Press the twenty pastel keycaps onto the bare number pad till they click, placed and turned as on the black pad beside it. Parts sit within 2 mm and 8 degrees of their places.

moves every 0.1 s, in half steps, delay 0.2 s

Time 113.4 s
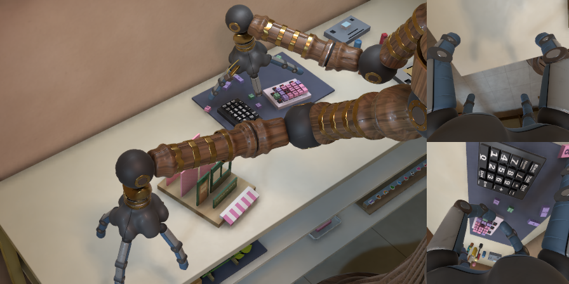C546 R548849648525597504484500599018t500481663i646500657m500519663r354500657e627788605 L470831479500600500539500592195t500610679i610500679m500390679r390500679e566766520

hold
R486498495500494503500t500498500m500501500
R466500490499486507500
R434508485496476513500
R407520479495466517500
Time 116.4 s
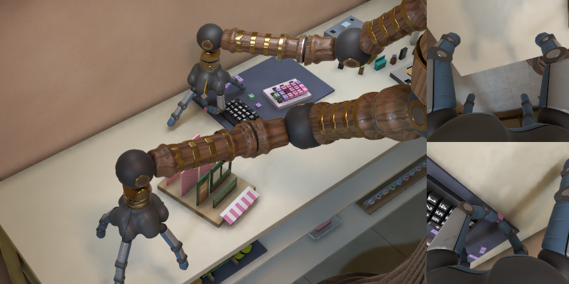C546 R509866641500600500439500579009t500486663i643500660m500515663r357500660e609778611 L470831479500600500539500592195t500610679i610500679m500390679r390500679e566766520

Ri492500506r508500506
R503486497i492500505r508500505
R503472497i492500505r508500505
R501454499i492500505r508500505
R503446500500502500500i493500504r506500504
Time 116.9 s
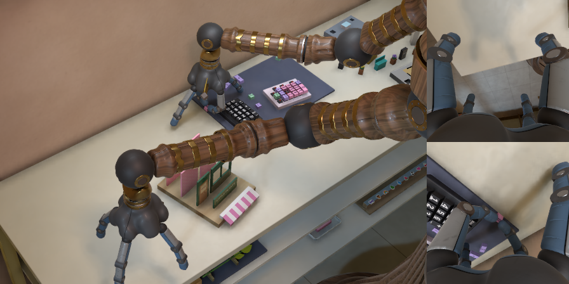C546 R510863641500600500439500579009t500486663i631500669m500515663r369500669e610779611 L470831479500600500539500592195t500610679i610500679m500390679r390500679e566766520

R517458502500512500500i494500504r506500504
R537476507499528499500i494500503r506500503
R573490516499554499500e548528484
R603496522500576500500e570542466
R617498524500584500500
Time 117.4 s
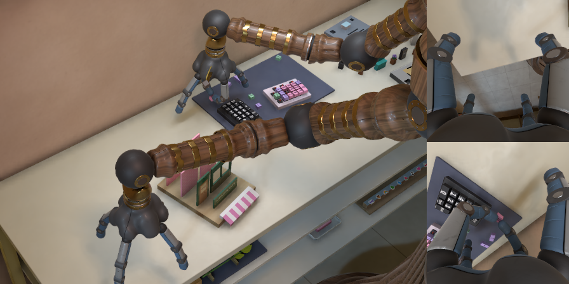C546 R518854643500600500459500591009t500486663i622500674m500515663r378500674e618783609 L470831479500600500539500592195t500610679i610500679m500390679r390500679e566766520

R618500526500586497500
R617500524500588497500
R616500526500588497500
R616502526500588497500
R613506526500586497500
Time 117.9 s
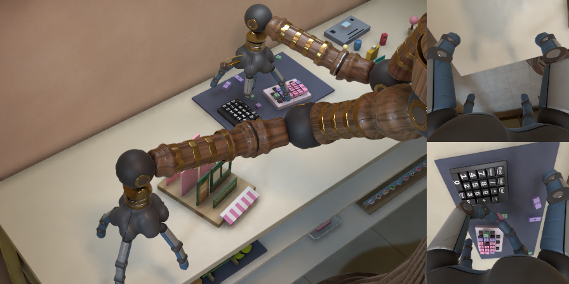C546 R550854651499600499539501592009t500486663i621500674m500515663r379500674e636795592 L470831479500600500539500592195t500610679i610500679m500390679r390500679e566766520

R600506522500574497500
R580506517500558497500
R551504510503538497500
R524500503503518497500
R510498501500506497500
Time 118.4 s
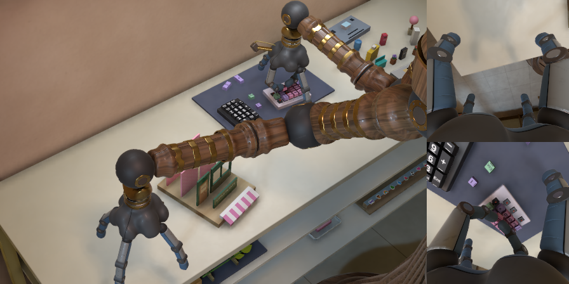C546 R573855657499600500585501552009t500486663i621500674m500515663r379500674e644798581 L470831479500600500539500592195t500610679i610500679m500390679r390500679e565766520

hold
hold
Rm501494495
R501500496t500503498i501500500r499500500
R501508496t500502499i503500499m501495497r497500499
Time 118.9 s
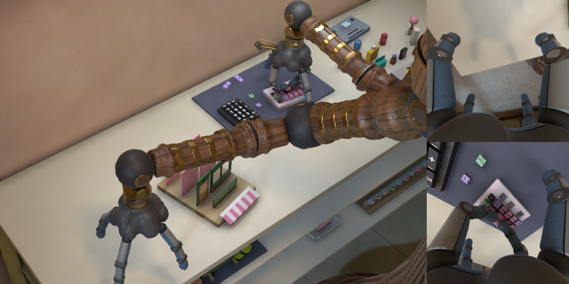C546 R574855657500600500587500550009t500486663i621500674m500515663r379500674e644798581 L470831479500600500539500592195t500610679i610500679m500390679r390500679e566766520

R501516496i506500497m501496497r494500497
R501514496i508500496m501497498r493500496
R501508496t500502499i509500495r492500495
R503504497501502501500i508500495m500498499r492500495
R501502499t500501499i504500497m500499499r495500497
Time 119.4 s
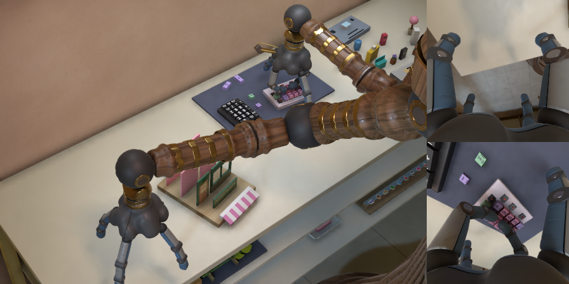C546 R574859657500600500587500550008t500486664i629500670m500514663r372500671e645798580 L470831479500600500539500592195t500610679i610500679m500390679r390500679e566766520

Ri498500501r501500501
Rt500499500i495500503m500501500r505500503
Rt500498500m500501500
Rt500497500m500502500
Rt500496500m500503500
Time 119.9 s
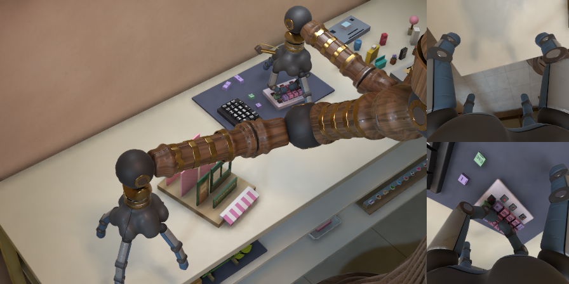C546 R574859657500600500587500549009t500485663i629500670m500515663r371500670e645798580 L470831479500600500539500592195t500610679i610500679m500390679r390500679e566766520

Rt500496501m500504500
Rm500503500
Rt500498500
Rt500499500
Rt500499500
R501496499
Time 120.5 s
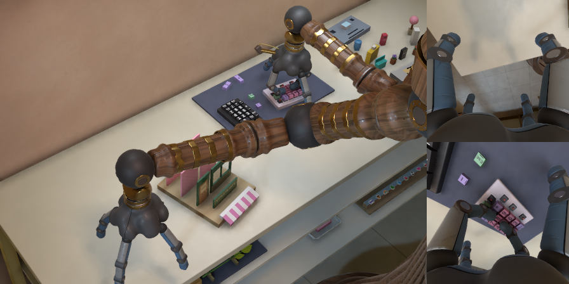C546 R574859657500600500587500549018t500481663i628500671m500519663r372500671e645798580 L470831479500600500539500592195t500610679i610500679m500390679r390500679e566766520

R501492499
R501486499i505500497r495500497
R500478497t500501500i511500493r489500493
R501476496i513500490r487500491
R503478500499498499500i512500491r488500491
R510482512497494497500i508500493r492500493
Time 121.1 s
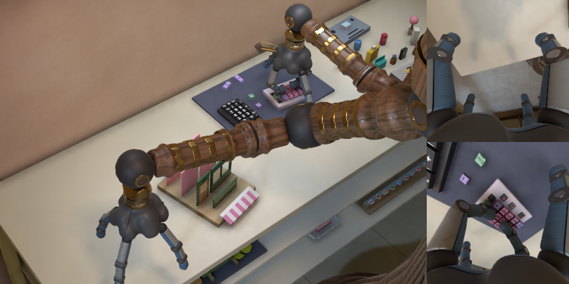C546 R574856657500600500587500549018t500481663i635500667m500519663r366500667e645798580 L470831479500600500539500592195t500610679i610500679m500390679r390500679e566766520

R522482529494490497500r494500495
R543486557490484493500i501500498e495488564
R561486581484476488500i503500497
R568488594483472486500i503500497
R565490591483472486500i503500497
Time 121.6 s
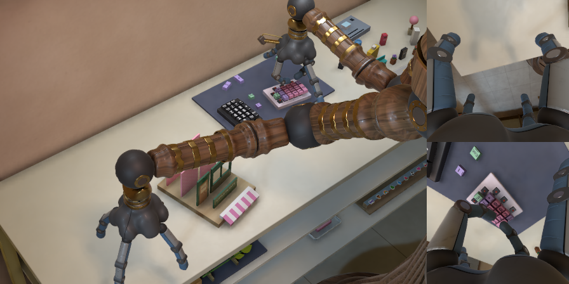C546 R581852666505600494581499558018t500481663i641500662m500519663r354500658e643796593 L470831479500600500539500592195t500610679i610500679m500390679r390500679e565767520

R558492576487476488500
R546492559490480490500i506500494
R530492536496488493500i507500494
R515494516498494496500
hold
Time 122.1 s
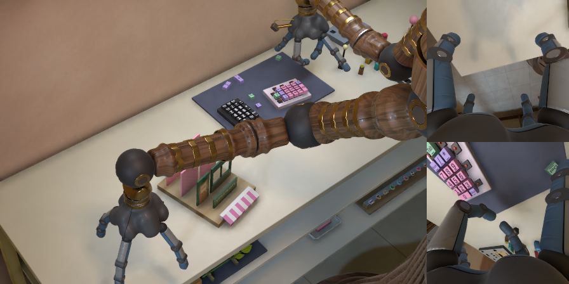C546 R597850688518597483566501575018t500481663i639500663m500519663r354500658e641788613 L470831479500600500539500592195t500610679i610500679m500390679r390500679e565766520

hold
R500498497i502500498
hold
R501500499
R500516497i503500497
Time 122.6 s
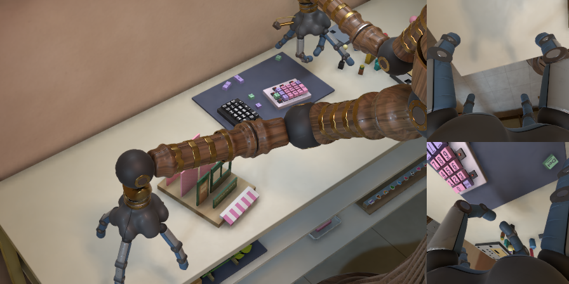C546 R598850689520597483565500576018t500481663i644500659m500519663r354500658e641787614 L470831479500600500539500592195t500610679i610500679m500390679r390500679e565766520

R500530497i503500497
R501530496
R501522499
R501514499
R500506497i502500498
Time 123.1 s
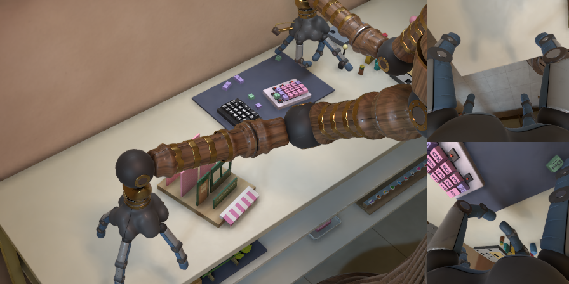C546 R598857689520596483565500576018t500481663i644500660m500519663r354500658e641787613 L470831479500600500539500592195t500610679i610500679m500390679r390500679e565766520

R503504491i502500498
R507502487i502500498
R509500478i502500497
R509500473
R508500477i502499497
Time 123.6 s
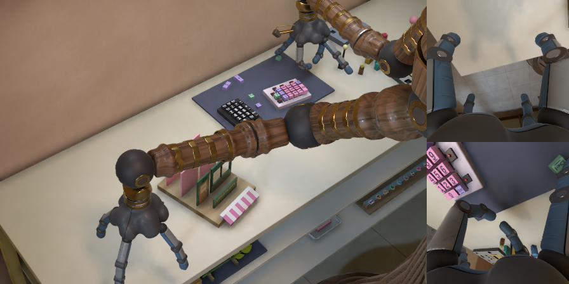C546 R598857687519597484565500576018t500481663i645500658m500519663r354500658e642789610 L470831479500600500539500592195t500610679i610500679m500390679r390500679e565766520

R507498484
R505490491i503499496
R503480497
R501466499i504500496e502494513
R500458497i503500497e503494511
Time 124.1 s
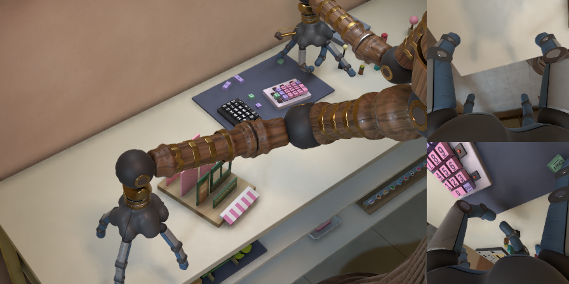C546 R600856684519597483565500576018t500481663i643500660m500519663r354500658e643790608 L470831479500600500539500592195t500610679i610500679m500390679r390500679e565766520

R501466496
R501480496i503500497
R501490499i503500497
Ri503500497
hold
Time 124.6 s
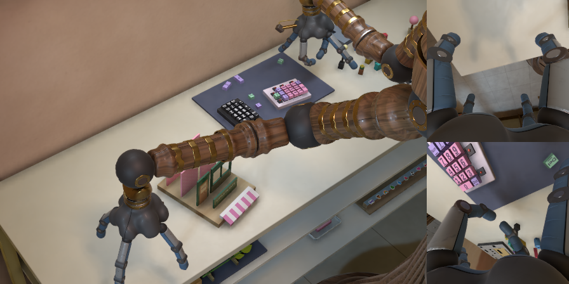C546 R600849684520597483565500576018t500481663i642500661m500519663r354500658e643790609 L470831479500600500539500592195t500610679i610500679m500390679r390500679e565766520

Ri503500497
R500496497501498501500i503500497
R487496499501488501500i503500497
R472496504503472503500i503500497
R447502510504446507500i506500494
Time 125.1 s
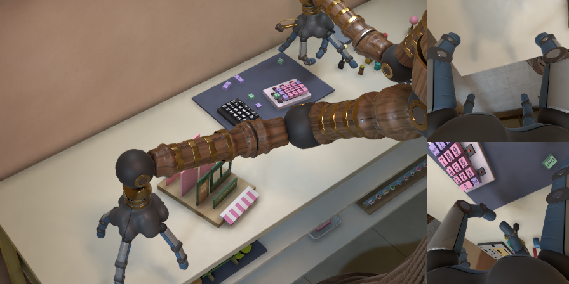C546 R599849685520597484562500579018t500481663i640500663m500519663r354500658e643790609 L470831479500600500539500592195t500610679i610500679m500390679r390500679e565766520

R427510514506422511500
R427514520505412513500
R436514525503412514500e498488523
R449512532500412514500e504486528
R462512535498412514500e507484531
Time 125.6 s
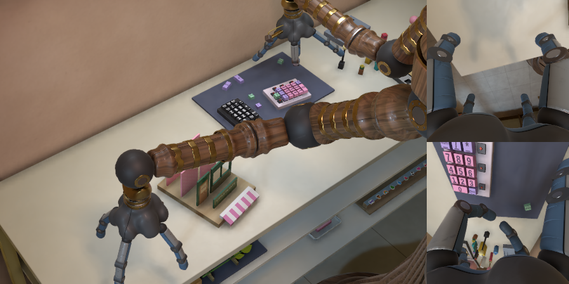C546 R581852690516599500496500600018t500481663i640500663m500519663r354500658e640787613 L470831479500600500539500592195t500610679i610500679m500390679r390500679e565766520

R474516539495412514500
R487516543493414516500
R494514538493424513500
R500512533495440509500
R502506521497462506500
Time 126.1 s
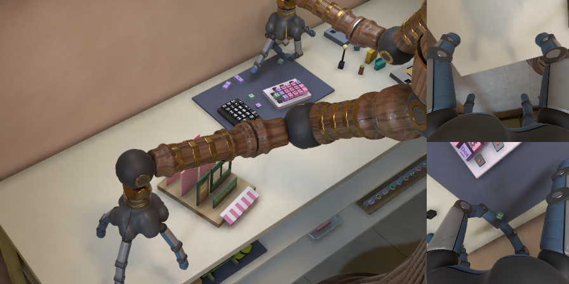C546 R573857701503600502424501566018t500481663i640500663m500519663r354500658e642782622 L470831479500600500539500592195t500610679i610500679m500390679r390500679e566766520

R500500508497482503500
hold
hold
R503498497
hold
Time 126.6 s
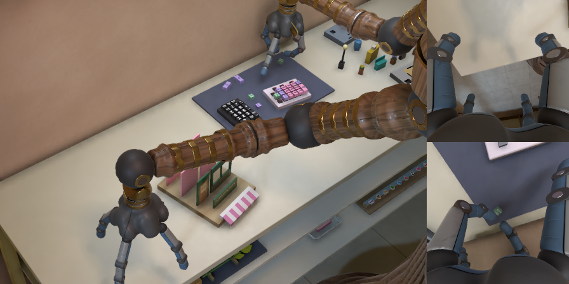C546 R573858704500600499414500550018t500481663i640500663m500519663r354500658e642780626 L470831479500600500539500592195t500610679i610500679m500390679r390500679e565766520

hold
hold
R503512497
R503528497
R500530497
R500522497
